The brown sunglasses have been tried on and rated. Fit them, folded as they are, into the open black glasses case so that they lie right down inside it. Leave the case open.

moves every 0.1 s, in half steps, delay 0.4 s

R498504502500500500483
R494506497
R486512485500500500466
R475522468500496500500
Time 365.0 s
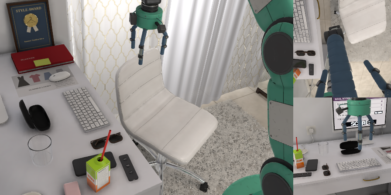C538 R509665533500600500526500597128e552527439

R463530451500490500462
R453540432498480500500
R446546421500468500478
R443554413500460500500
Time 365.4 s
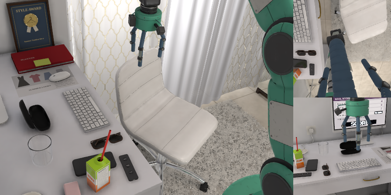C538 R506667529499600500525500597093e551526437

R441556411498458500478
R441560413498456500500
R443566417498454500478
R446572419498454500500
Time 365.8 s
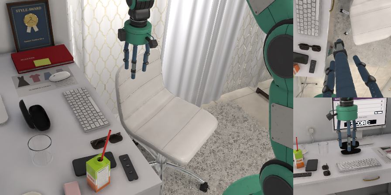C538 R496676512500600501504499600060e545525431

R446576423498456500500
R451584429500462502500
R456592438500472502500
R467592453498482500500
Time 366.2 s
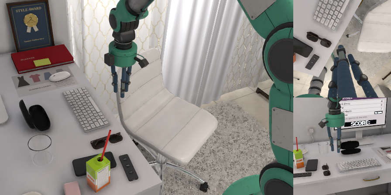C538 R484689494501600500471500596026e537527426

R477586468
R486570483498498502500
R493552495
R496530500500500502500
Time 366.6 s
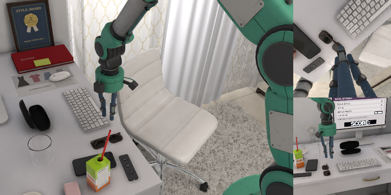C538 R476707480501600500451500587026e527534426

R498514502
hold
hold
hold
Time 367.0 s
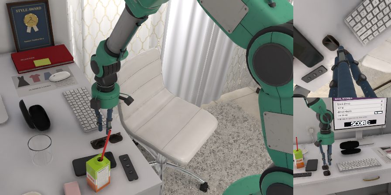C538 R474717477500600500450501587026e522541429

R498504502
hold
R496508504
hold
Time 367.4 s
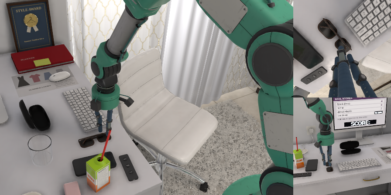C538 R474718477500600500450500587026e523541429

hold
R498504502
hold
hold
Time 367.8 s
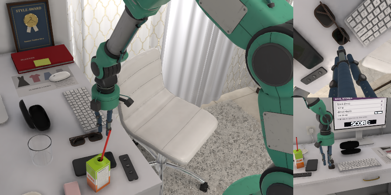C538 R474718477500600500450500587026e522541429

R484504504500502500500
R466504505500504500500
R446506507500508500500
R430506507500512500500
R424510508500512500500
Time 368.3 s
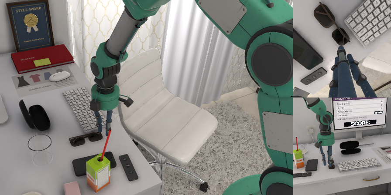C538 R474718477500600500450500587026e522541429

R432516507
R456528506500502500500
R479538506
R494540503
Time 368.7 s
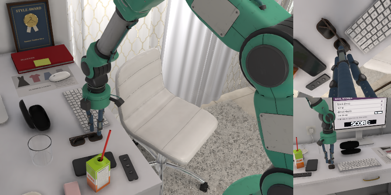C538 R461718478500600500456500590026e515546428

R498532502500500502500
R498520502
hold
hold
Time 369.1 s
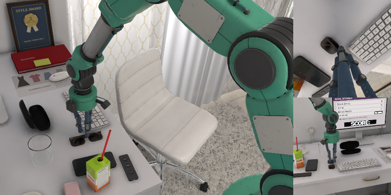C538 R454724479501600500458501591026e510552430

R500504502500500500482
hold
hold
R498504502
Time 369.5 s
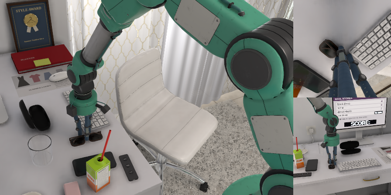C538 R454727479500600500458500591026e509553431

hold
hold
hold
R498504502500500500497
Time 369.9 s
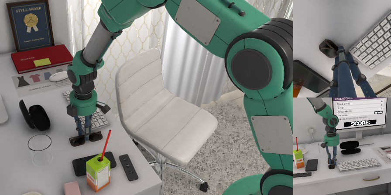C538 R454727479500600500458500591010e509553431

hold
hold
R498488502
R496468504500502500500
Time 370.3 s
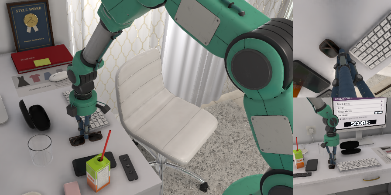C538 R454727479500600500458500591009e509553431

R489442507500508500500
R479430512498518498500
R464428520498538498500
R452438525500556500500
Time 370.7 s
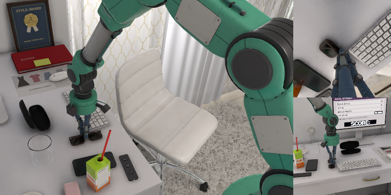C538 R453723479500600501458499591009e510551430

R444454528500564500500
R439466530500568500500
R437484532498568500500
R433490533498566500500
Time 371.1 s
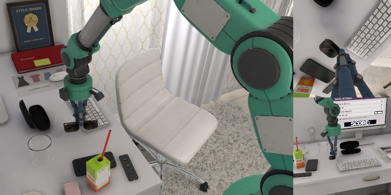C538 R447709482500600500483500599009e512544426

R433496533500566500500
R431500535502568500500
R433504533500568502500
R431504535500566502500
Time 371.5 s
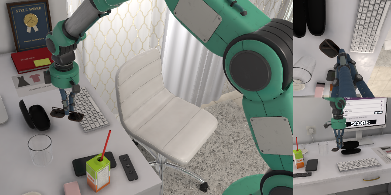C538 R434703488500600500532500595009e507549428

R427506537500556502500
R425506536502544500500
R439506530502528500500
R456504521500512502500
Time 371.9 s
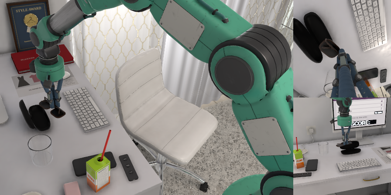C538 R420702494500600499574500568009e500558431

R479504512
R493504507
hold
R498504504
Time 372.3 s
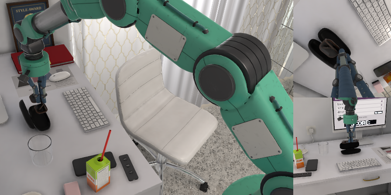C538 R407702500501600500587499550009e493568434

hold
hold
R498518502
R498534502
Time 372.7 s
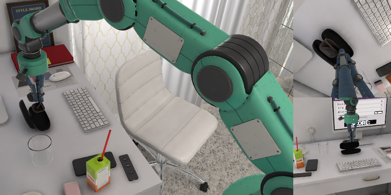C538 R406702500500600500587500550009e493569434

R500552502
R500560502
R498564502
R498564502
R498550502
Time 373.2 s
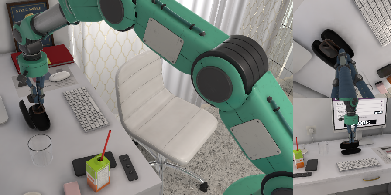C538 R406706500500600500587500550009e492572435

R498538502
R496530502
R498526502
R500526504
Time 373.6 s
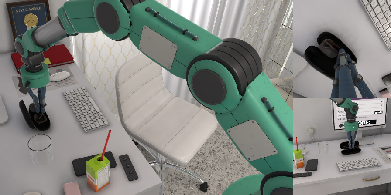C538 R407719500500600499587500550009e490579437

R500526504
hold
hold
R498506502
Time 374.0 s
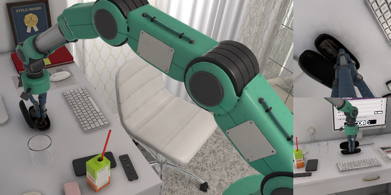C538 R406724500500600500587500550009e489582437

R498506502
R498504502500500500507
hold
hold
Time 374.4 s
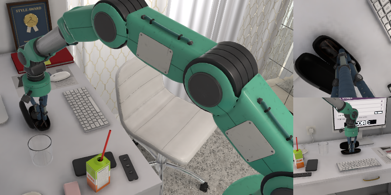C538 R406726500500600500587500550009e489583438

hold
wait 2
R498502502
R498492502
R498476502
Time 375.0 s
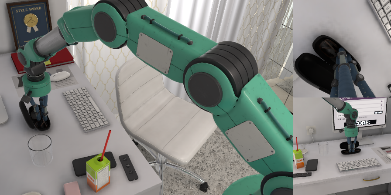C538 R406726500500600500587500550016e489583438

R498456504
R500440504500500498516
R507426507
R511420509500500500532
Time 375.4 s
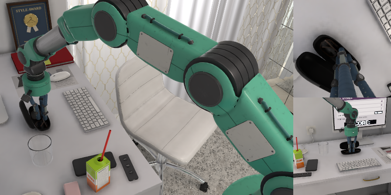C538 R406723500500600500587500550016e489581437

R518424514
R520434514498500498527
R515452513
R511468509
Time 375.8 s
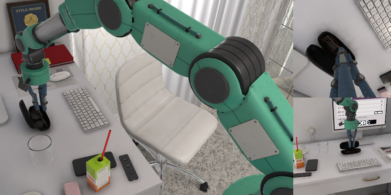C538 R408708501500600501587500550037e493571435

R507486505
hold
hold
hold
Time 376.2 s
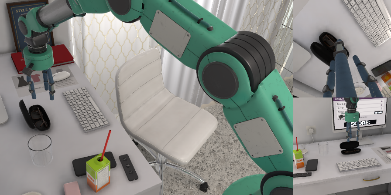C538 R412696503500600500587500550064e497563435

hold
hold
hold
hold
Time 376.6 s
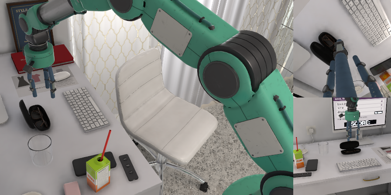C538 R412695503500600500587500550064e497563435

hold
hold
hold
hold
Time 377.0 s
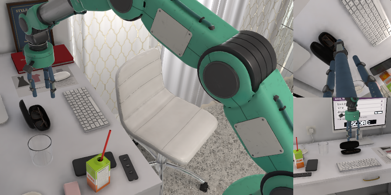C538 R412695503500600500587500550064e497563435

hold
hold
